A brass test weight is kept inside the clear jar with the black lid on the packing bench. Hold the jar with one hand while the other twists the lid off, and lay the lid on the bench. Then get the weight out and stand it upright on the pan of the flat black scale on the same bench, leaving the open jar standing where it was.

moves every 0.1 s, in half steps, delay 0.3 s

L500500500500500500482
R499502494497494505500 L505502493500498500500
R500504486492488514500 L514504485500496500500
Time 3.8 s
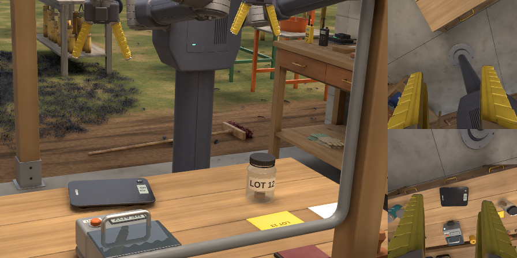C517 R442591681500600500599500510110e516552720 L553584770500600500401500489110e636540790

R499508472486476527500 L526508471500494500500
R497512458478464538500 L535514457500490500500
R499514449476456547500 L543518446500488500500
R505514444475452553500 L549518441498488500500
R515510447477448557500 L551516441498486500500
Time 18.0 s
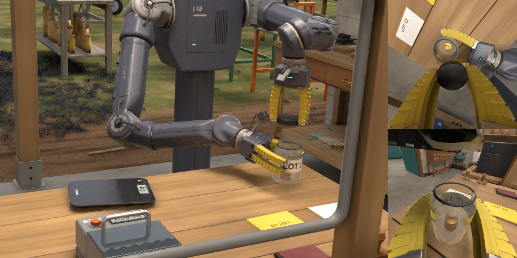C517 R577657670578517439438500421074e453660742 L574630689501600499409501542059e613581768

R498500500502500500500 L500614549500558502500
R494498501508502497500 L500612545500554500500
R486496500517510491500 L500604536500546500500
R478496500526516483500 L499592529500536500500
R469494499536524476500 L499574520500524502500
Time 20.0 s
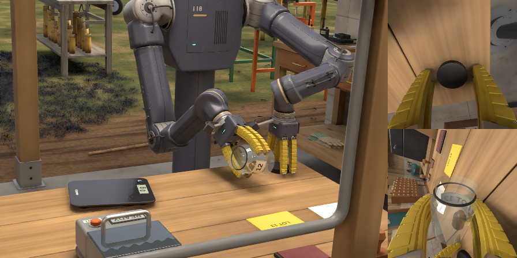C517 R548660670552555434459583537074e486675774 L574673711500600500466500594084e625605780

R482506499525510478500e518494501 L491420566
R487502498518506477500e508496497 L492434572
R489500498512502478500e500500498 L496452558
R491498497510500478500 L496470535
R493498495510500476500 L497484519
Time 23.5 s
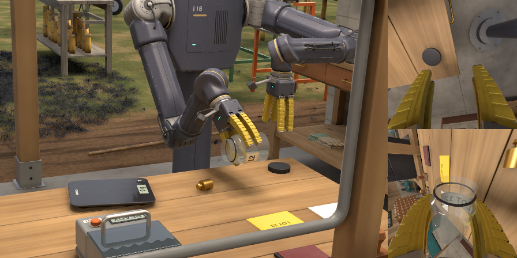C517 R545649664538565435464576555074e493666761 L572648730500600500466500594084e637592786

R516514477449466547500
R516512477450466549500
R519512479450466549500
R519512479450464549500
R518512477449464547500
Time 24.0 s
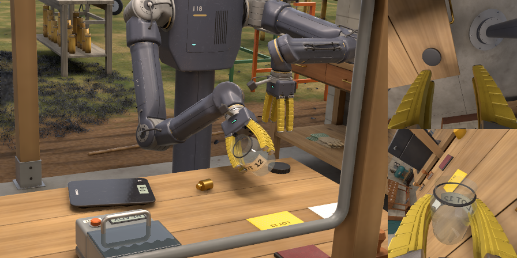C517 R549652658529547417421561506074e471666751 L572648730500600500466500594084e637592786

R516512477451466547500
R515516481456470542500
R512518486467476532500
R507518491479484520500
R503514493490492510500
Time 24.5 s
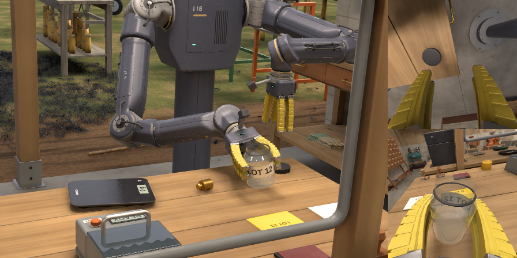C517 R554656652540522411408513462074e453658739 L572648730500600500466500594084e637592786

R502508498
hold
R500500500
R500500500500500500500
hold
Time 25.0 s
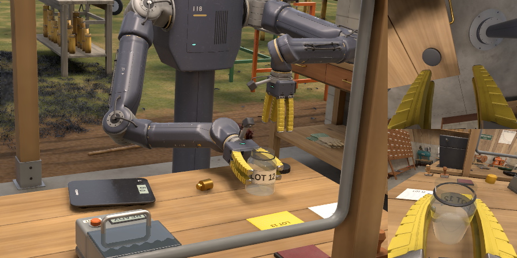C517 R555659651544517412411500455074e450655737 L572648730500600500466500594084e637592786

hold
R500506500
R500512500
R500518500
R500520500
R500518500
R500512500500500500532
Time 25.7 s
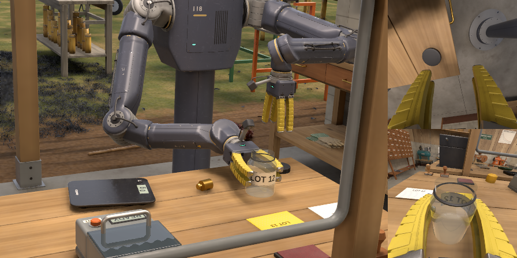C517 R555661651544517412411500455074e450656737 L572648730500600500466500594084e637592786

R500506500
R500502500
hold
hold
hold
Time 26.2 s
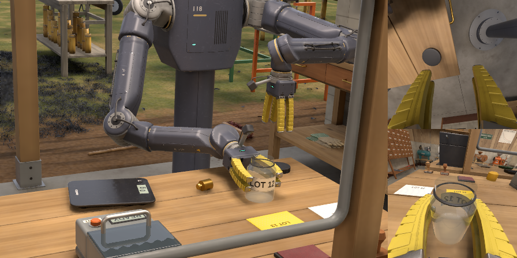C517 R555664651544517412411500455077e450657738 L572648730500600500466500594084e637592786

hold
hold
R498500502
R492496514
R486490527
R475482545498498498500
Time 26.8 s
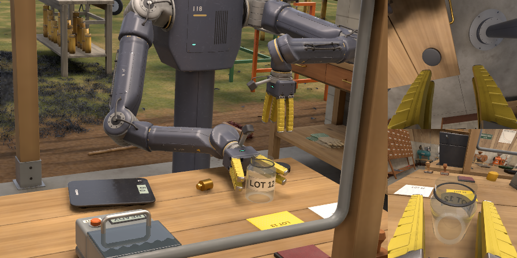C517 R555664651544517412411500455110e450657738 L572648730500600500466500594084e637592786

R469476556496494501460
R466468550489484504460
R470462536481470505460e409468491
R472460513471454509500e396438471
R473458498466442512460e393412455
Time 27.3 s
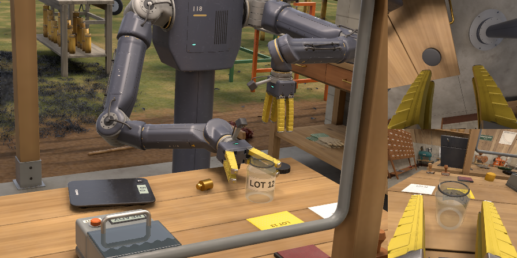C517 R550660661547516413412498452110e439658741 L572648730500600500466500594084e637592786

R474466492469438518464e409408457
R475476494473440521500e434426471
R475484494477442522500
R471492495480442524500
R467498496484442525500e486458478
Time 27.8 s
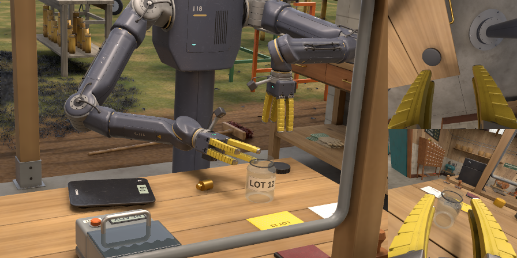C517 R543650663580504440443474422070e415639733 L572648730500600500466500594084e637592786

R461504497491442528500e497450468
R454510494496442533500
R448518495502442534500
R444524495512446533500
R442528494520450533500
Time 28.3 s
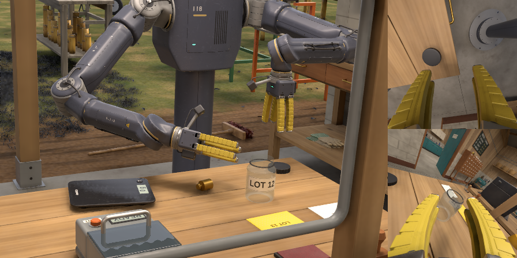C517 R534649663597518486496454411058e412625725 L572648730500600500466500594084e637592786

R442528494525456530500
R442528494533464527500
R444528495535470526500
R455522496530476521500
R467514496525484514500
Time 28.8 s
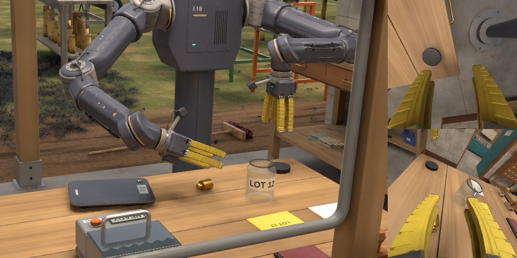C517 R519656662585541533546473415058e426612713 L572648730500600500466500594084e637592786

R481508497516492509500
R491502497507496505500
R496500501503498504500
R500500500
hold
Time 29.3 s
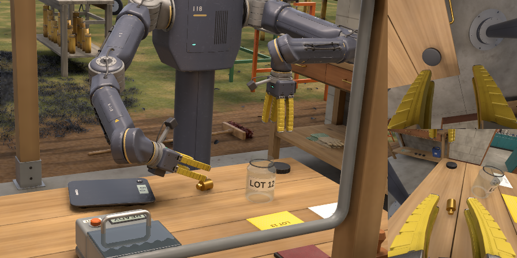C517 R510661661573542554560499420058e444609707 L572648730500600500466500594084e637592786

hold
R507508503498500502500
R511518506497500505500
R518530511495498507500
R522536512493498507500
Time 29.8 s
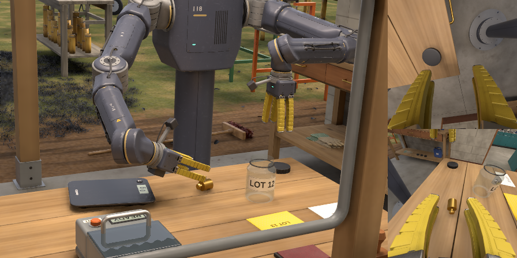C517 R510661661572543554560500420058e444609707 L572648730500600500466500594084e637592786

R525536514495500507500
R518528513497500505500
R514518510
R509512505
hold
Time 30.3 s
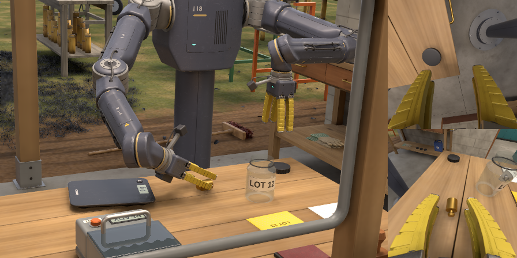C517 R515669664569549553561500421058e444612708 L572648730500600500466500594084e637592786

hold
R500500500500500500460
R500500500500500500460
R500500500500500500460
R500500500500500500460
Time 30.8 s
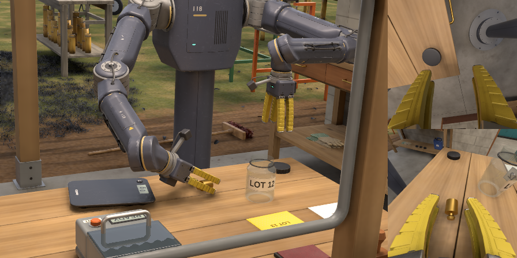C517 R516671665569550553561500421058e445613709 L572648730500600500466500594084e637592786

R500500500500500500466
hold
hold
hold
R500502502
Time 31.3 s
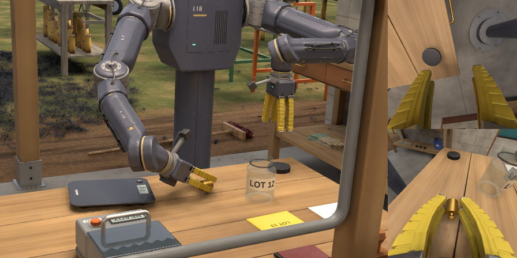C517 R516671665569550553561500421027e445613709 L572648730500600500466500594084e637592786

hold
hold
R500490502
R498476500498500502500
R487456496493502507500
R472446491488502514500
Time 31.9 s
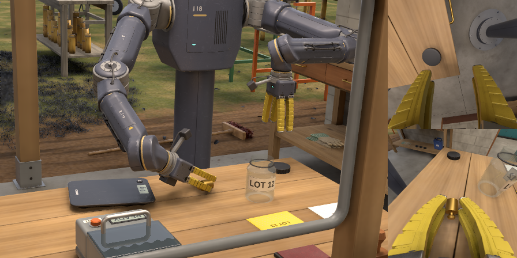C517 R516671665569550553561500421026e444612709 L572648730500600500466500594084e637592786

R444446483479502530500
R419454477467502544500
R398462473458502554500
R387474471456502560500
R385484469454502565500
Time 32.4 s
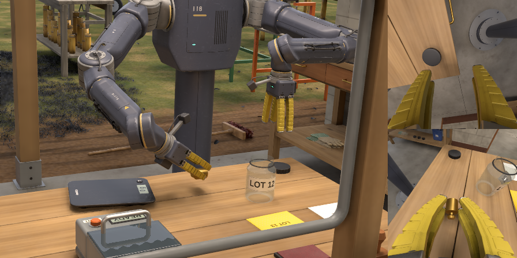C517 R508660663559567545560500420026e427598708 L572648730500600500466500594084e637592786

R385492467455502567500
R385500467455504567500
R385510467455504567500
R389516468456502564500
R400518471461502559500
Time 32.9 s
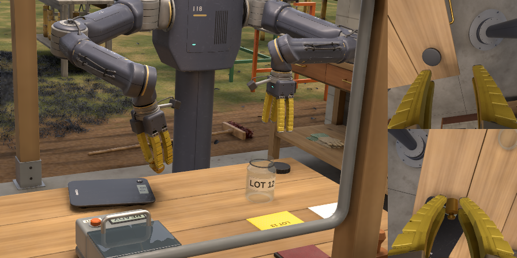C517 R478655655511599508558500418026e411580711 L572648730500600500466500594084e637592786

R425514478471502544500
R451510486481502530500
R474506492489502518500
R491502495
R498500498
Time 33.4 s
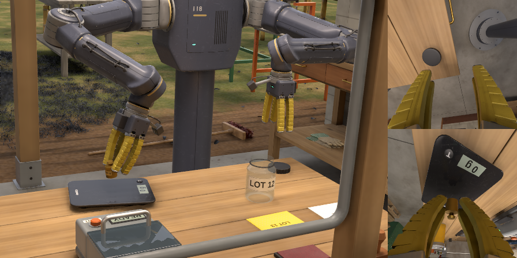C517 R453658648464590475556499417026e410576712 L572648730500600500466500594084e637592786

R498500500
hold
hold
R500504500
R500510500
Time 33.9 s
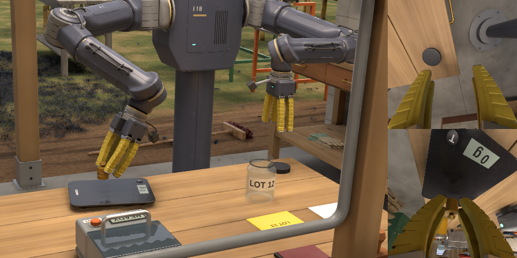C517 R451659647459587473555500417026e411576712 L572648730500600500466500594084e637592786

R500520500
R500526500498498502500
R500530498
R500528498
R500522500
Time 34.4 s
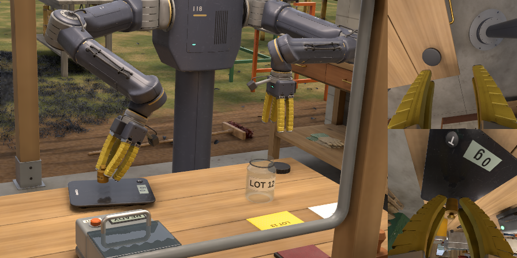C517 R450663647459587472556500417026e412578711 L572648730500600500466500594084e637592786

R500514500
hold
R502502500
hold
hold
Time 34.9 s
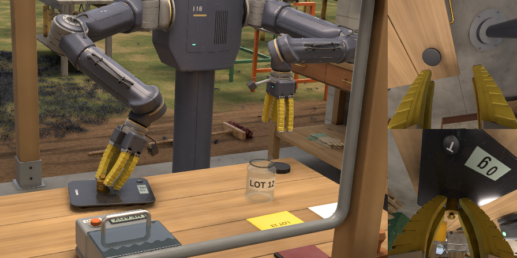C517 R450668647458586472556500417026e413581711 L572648730500600500466500594084e637592786

hold
R500500500502500500532
hold
R500500500500500500500
hold
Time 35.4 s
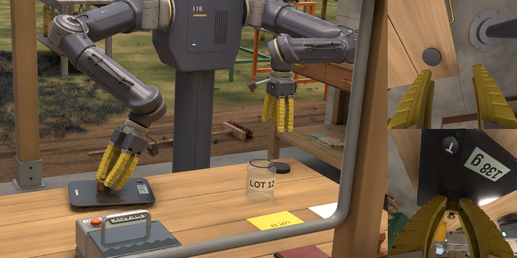C517 R451668647459587472556500417026e413581711 L572648730500600500466500594084e637592786

hold
hold
hold
hold
R502492502
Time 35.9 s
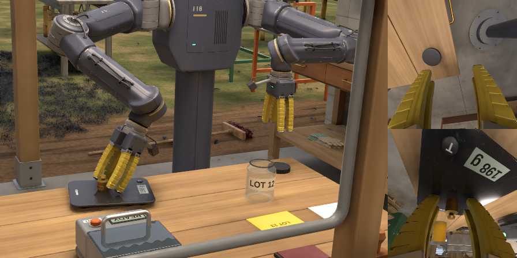C517 R451668647459587472556500417059e413581711 L572648730500600500466500594084e637592786

R507478507
R515456514
R520432523
R520418531
R514414536502502500500
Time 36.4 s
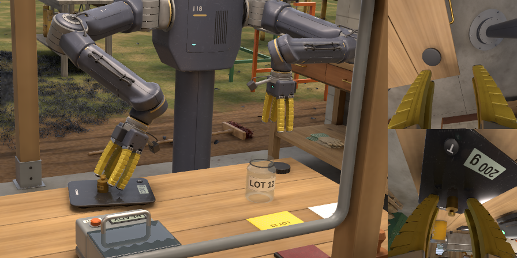C517 R452664648459587472556500417059e412579711 L572648730500600500466500594084e637592786

R506426534
R502448526
R501470518
hold
R500498502
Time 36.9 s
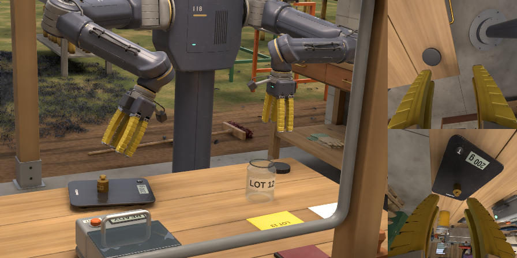C517 R455644656459587472556500417059e408568713 L572648730500600500466500594084e637592786

hold
hold
hold
hold
hold
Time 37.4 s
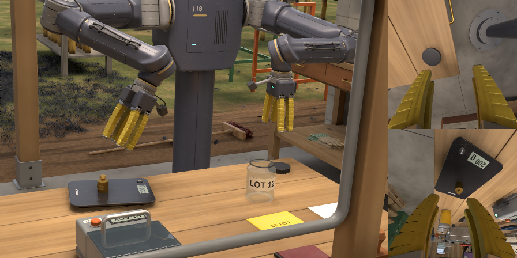C517 R455643657459587473556501417059e408567713 L572648730500600500466500594084e637592786

hold
hold
hold
hold
hold
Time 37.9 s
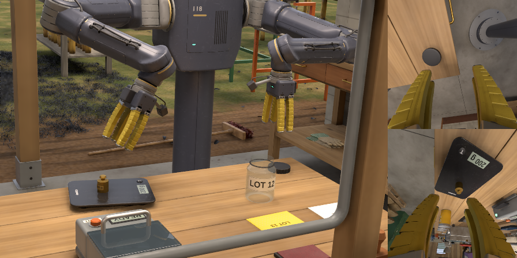C517 R455643657459587473556501417059e408567713 L572648730500600500466500594084e637592786

done
